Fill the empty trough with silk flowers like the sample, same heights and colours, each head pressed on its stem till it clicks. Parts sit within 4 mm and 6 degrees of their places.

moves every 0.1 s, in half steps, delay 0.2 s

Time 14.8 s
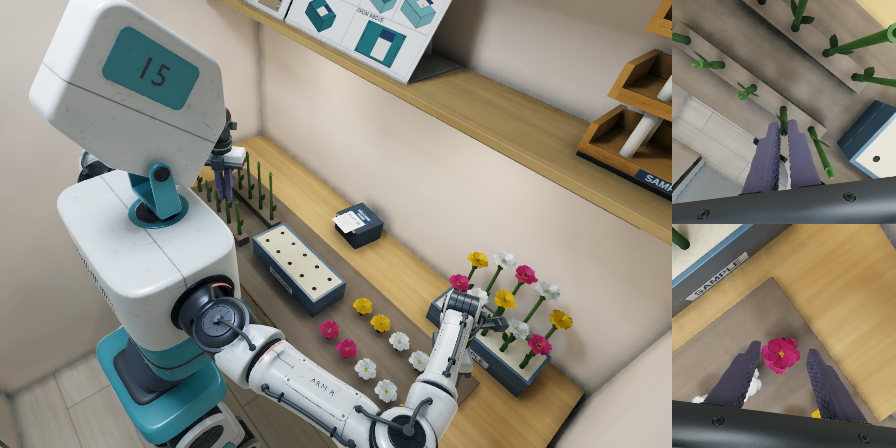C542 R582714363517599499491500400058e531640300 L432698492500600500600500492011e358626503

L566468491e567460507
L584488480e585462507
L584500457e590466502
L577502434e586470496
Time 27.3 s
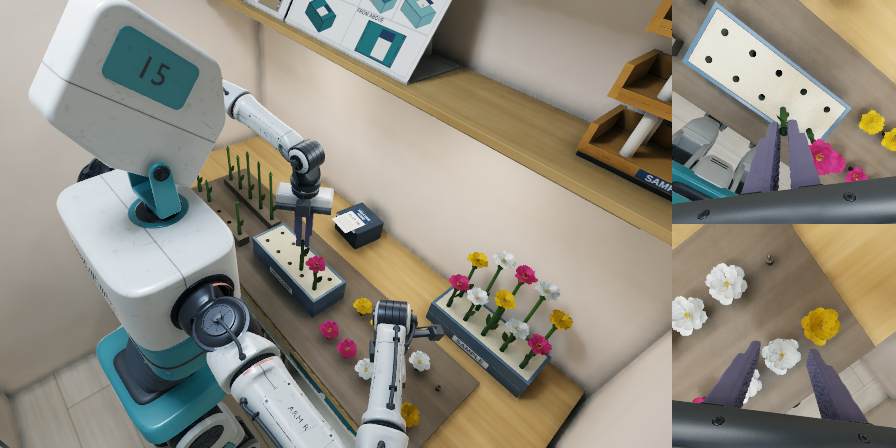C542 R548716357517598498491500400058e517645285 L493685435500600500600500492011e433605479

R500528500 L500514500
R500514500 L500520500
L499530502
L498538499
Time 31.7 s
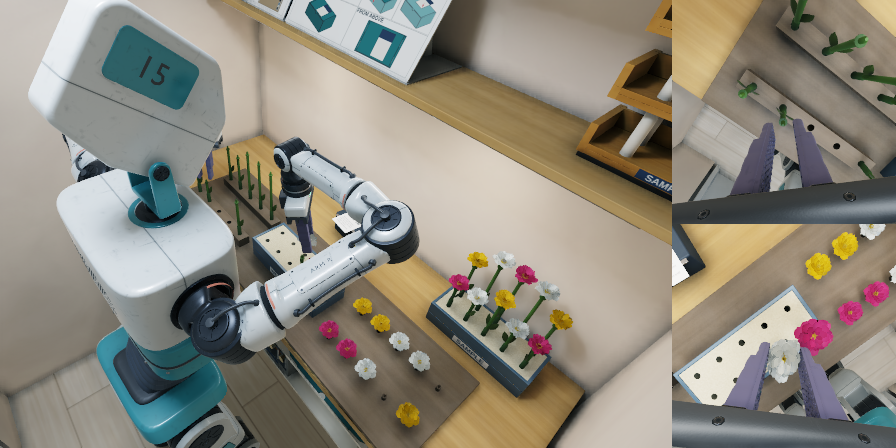C542 R497681432517598499492500400035e530610373 L411698517500600500600500491024e339638495

hold
hold
R488520501 L503510499
R477538502 L503522499
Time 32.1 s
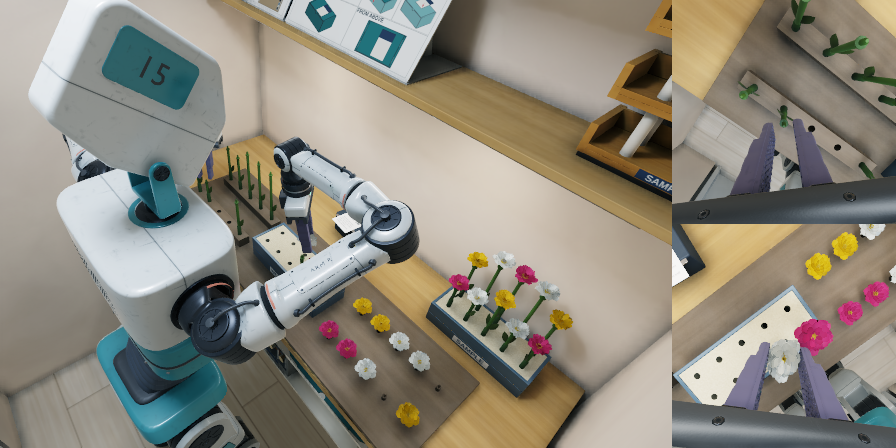C542 R497681432517598499492500400035e530610373 L411698517500600500600500492024e340638495

R483534503 L500530500
R495522502 L499530502500500500492
R500518500 L500518500
R501516498500500500492 L501508498
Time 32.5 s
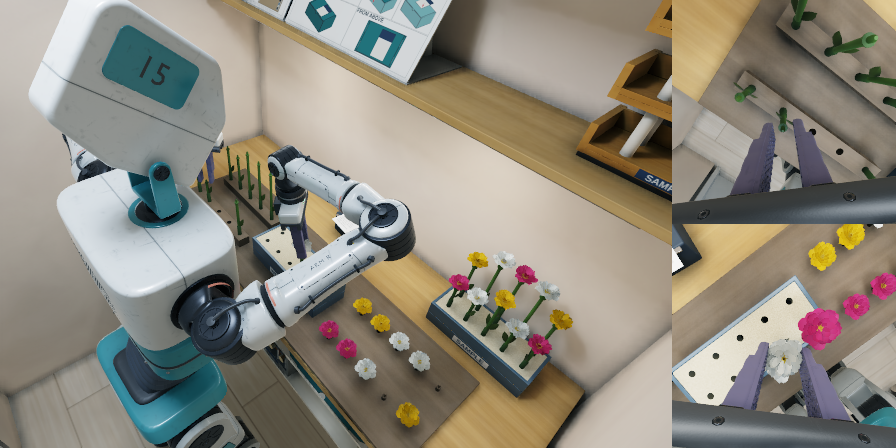C542 R494688432518598498492500400039e530612376 L411703517500600500600500492024e340638495

R501518498500500500492
R501520498
R501516498500500500492 L499500502500500500494
R501516498
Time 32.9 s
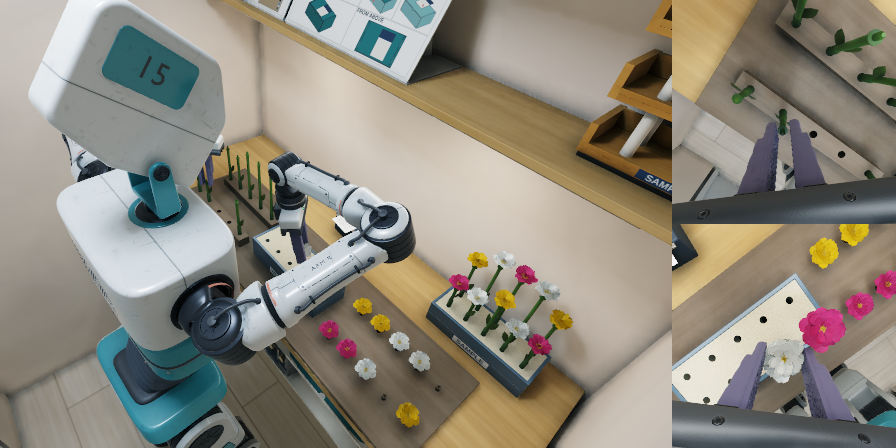C542 R494692432518598498492500400044e530613377 L411704517500600500600500492016e340639495

R501516498 L502500501500500500496
hold
R503508499 L502500501500500500496
R503498499
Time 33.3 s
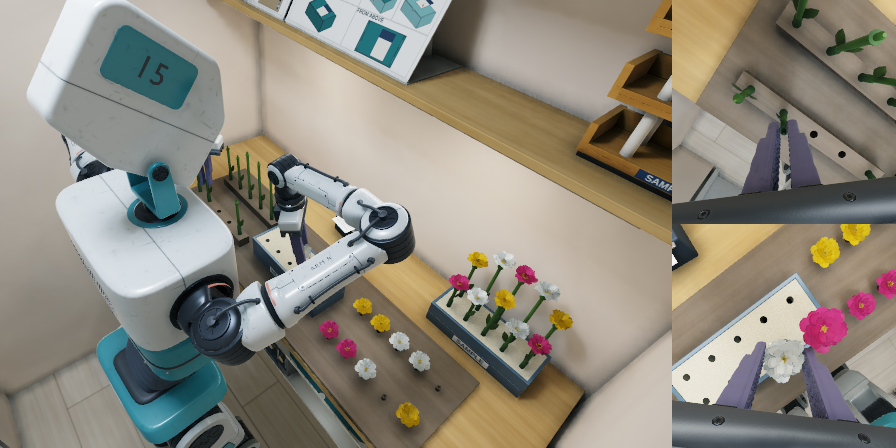C542 R494692432518598499492500400045e530614377 L411704517500600500600500492011e340639495

R501484498
R501472498
R500478500
hold
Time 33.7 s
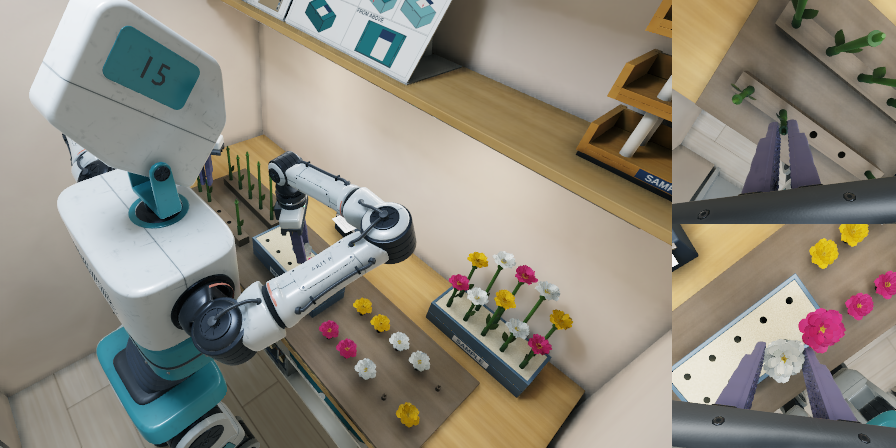C542 R494690432517598499492500400045e530614376 L412704517500600500600500492011e340639495

hold
hold
R500514500 L500478500
R500524500 L500452500
R500520500 L501426498
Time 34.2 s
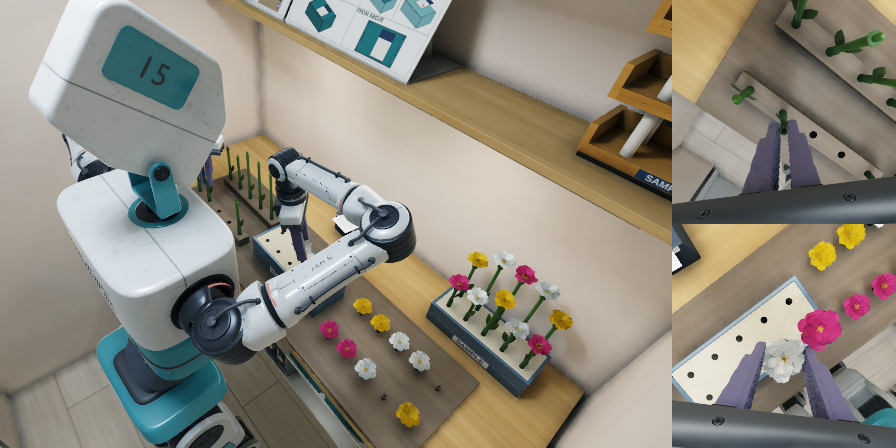C542 R494688432517598498492500400045e530612376 L411704517500600500600500492011e339639495

R500510500500500500513 L507410494
L527422480e527458513
R500502500 L550446464e540452519
L572472450e553452523
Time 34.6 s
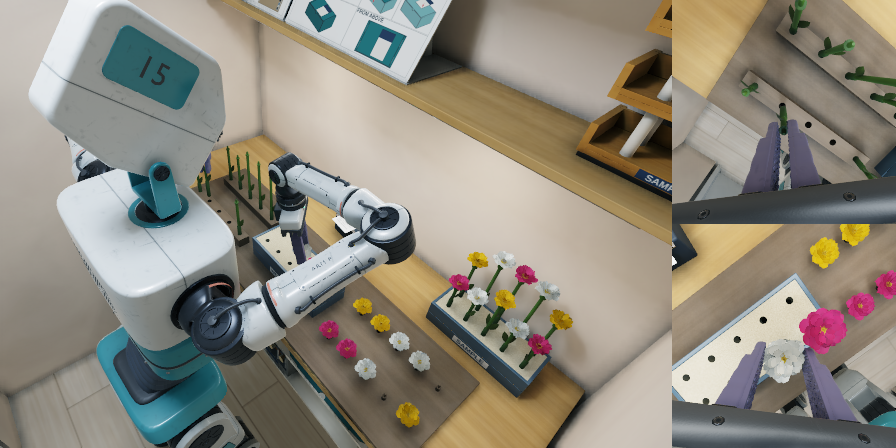C542 R494692432518598498492500400045e531614377 L412692517500600500600500492011e341636496

R501496498 L586494439e566452524
R501478498 L590502436e574454521
R500456500 L590502434e583454517
R501438498 L589500431e587456512
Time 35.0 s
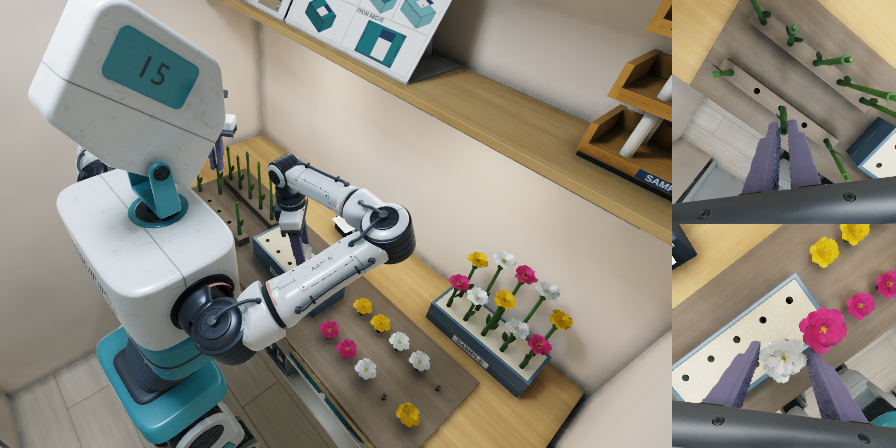C542 R494692432518598498492500400058e531614377 L427682506499600501600501492011e353625501

R506432492 L588500429e590458507
R520456472 L586502425e590464500
R538486447 L581500421e591468494
R553504425 L578500417e592470488
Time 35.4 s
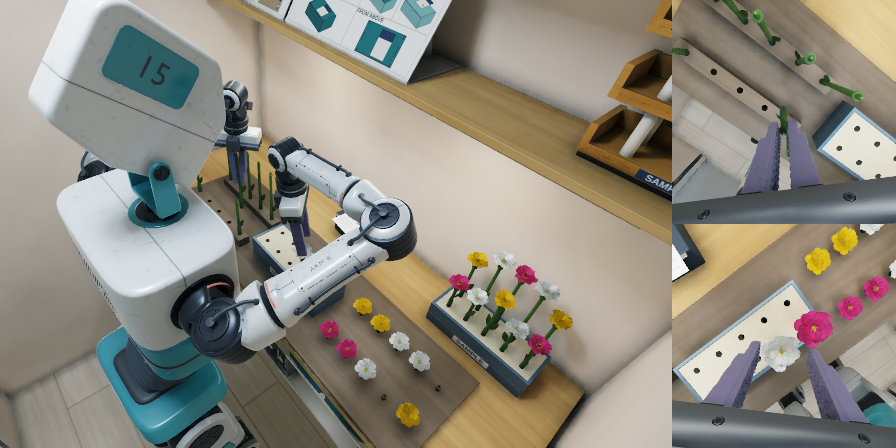C542 R494679431518598498492500400058e530609374 L446682491499600501600501492011e373614504

R559512415 L574500413e593472481
R561518412 L569506413e591478474
R561524412 L565510418e586484472
R558538414 L550512435e566492476
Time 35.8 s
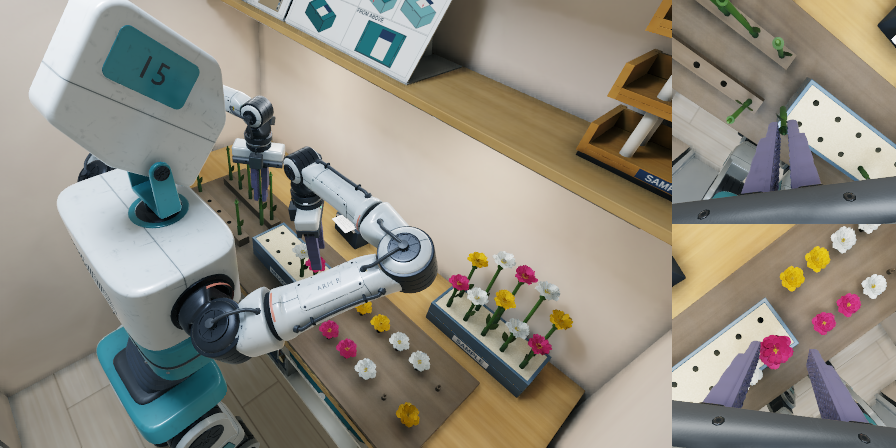C542 R505679416517598499492500400058e536611356 L463682473499600501600501492011e394607500

R555550420 L534514456e545498484
R550560426 L516510479
R548566430
R548568430
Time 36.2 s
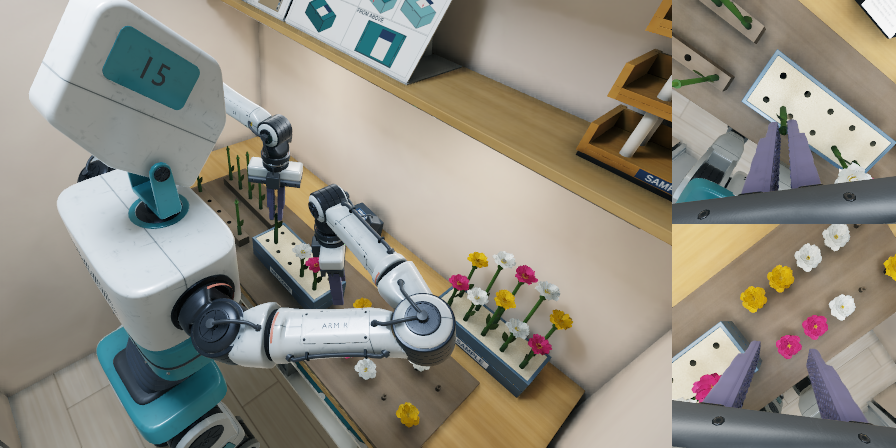C542 R518687397517599499492500400058e540621331 L474685458500600500600500492011e410605495

R548568430
R547568432
R544566434
R535552448
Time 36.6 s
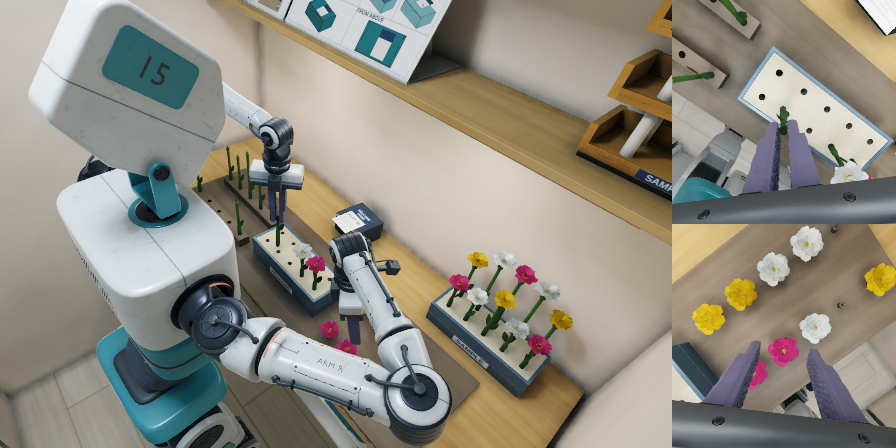C542 R529702382517599499492500400058e536634310 L475685457500600500600500492011e411605495

R525534465
R513518482
hold
hold
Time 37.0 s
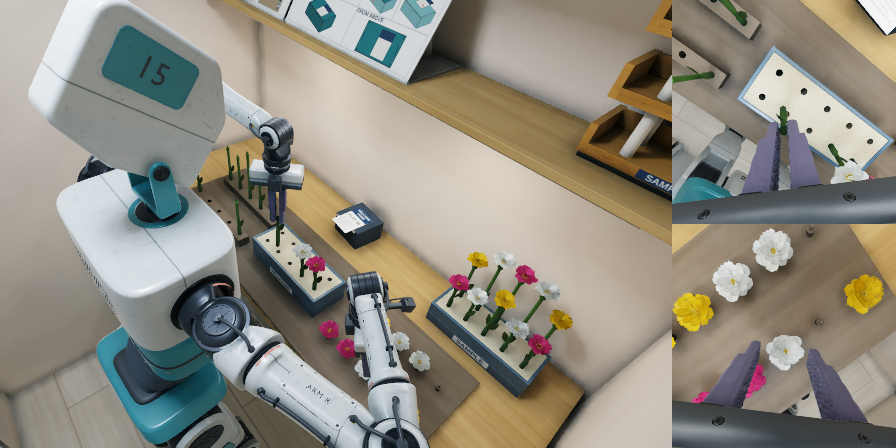C542 R537714370517599499492500400058e528641296 L475685457500600500600500492011e411605495

hold
hold
R496518505 L505500485
R493536506 L506502472
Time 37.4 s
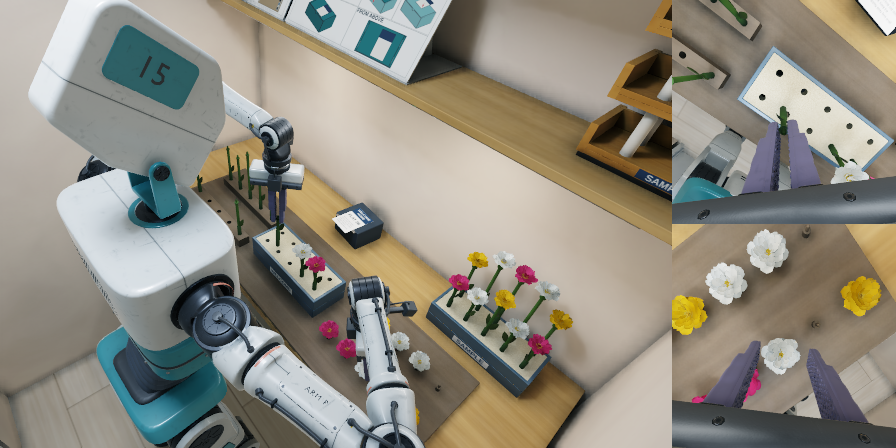C542 R537714369517598498492500400058e527641296 L475685457500600500600500492011e411605495

R495544502 L505506480
R499542502500500500492 L501510494
R499528502 L500514500
R500512500 L500520500
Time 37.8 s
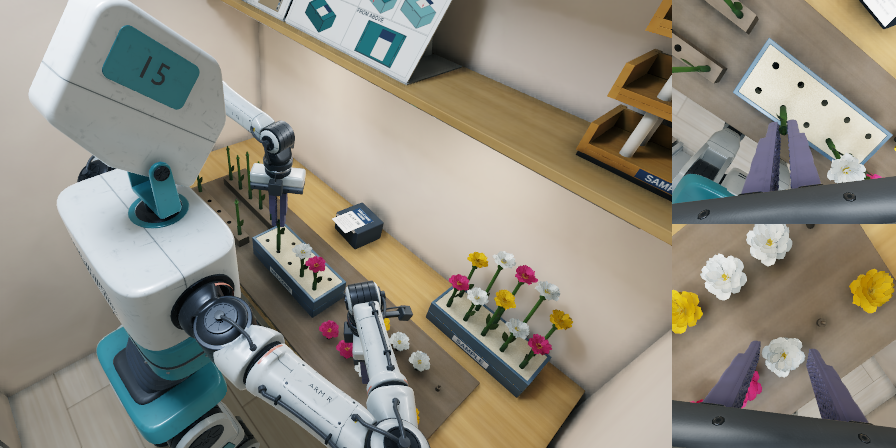C542 R536721370517598498492500400058e529642297 L476686454500600501600500492011e413605493

R501504498 L498530499
L498538499
R500500500500500500492 L500534500
L500526500500500500513
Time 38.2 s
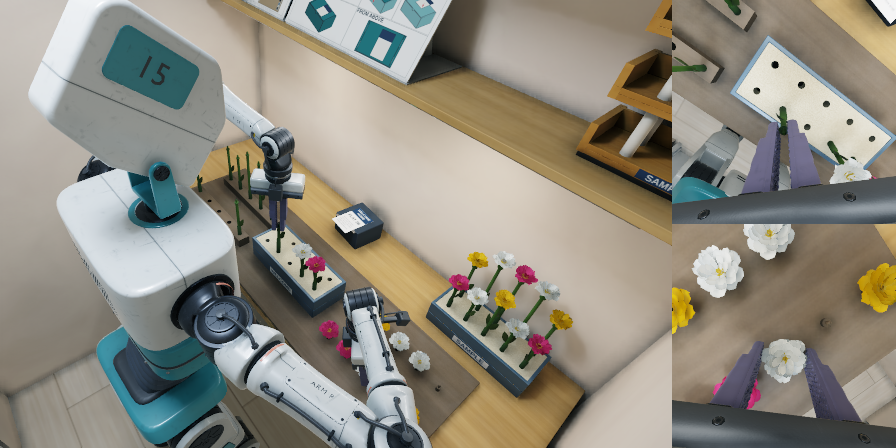C542 R536725370518598498492500400050e529642298 L476690453500600500600500492011e414607494

R500500500500500500492 L500514500
hold
hold
R499500502500500500492
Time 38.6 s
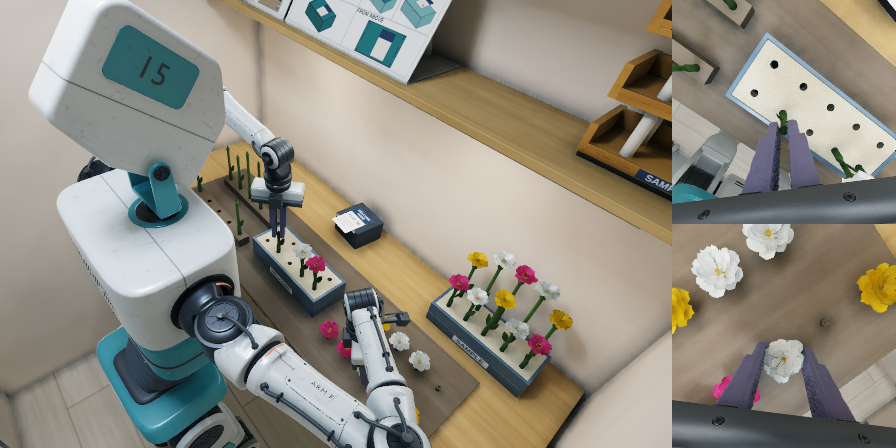C542 R536725370518598498492500400044e529642298 L476696453500600500600500492011e416609495

hold
hold
R499500502502500501492 L500498500
R499496502 L500494500
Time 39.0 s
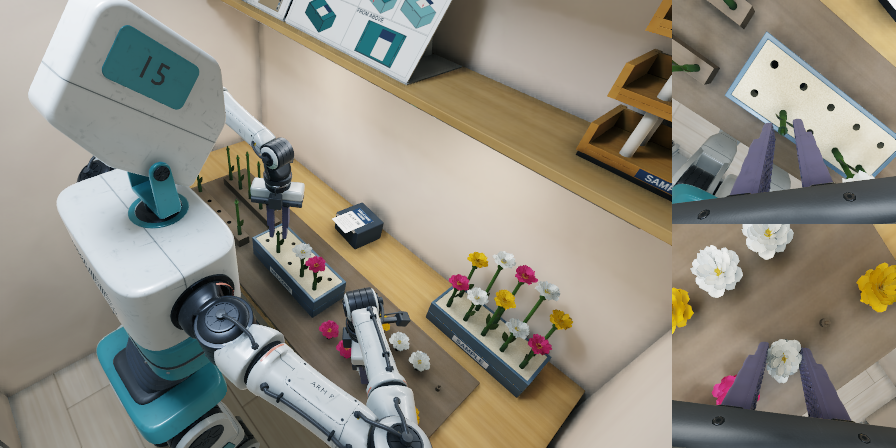C542 R536725370518598498492499400038e529642298 L476696453500600500600500492024e416609495

R499480502500500500492 L500476500e493486497
R501456503500500500500 L498460504e485478495
R499430502 L487456514
R496414505500500500492 L471462529
